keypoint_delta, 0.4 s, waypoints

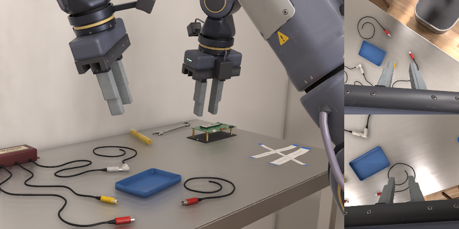R 78 202 1011, -7 98 17, 84 -4 54, 26. L -75 152 786, 30 94 19, -22 26 -94, 30. Camera 361, 1 21 98, 100 -4 0

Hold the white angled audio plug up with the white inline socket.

R403561507489489545497490528 L470518502548477549508468548
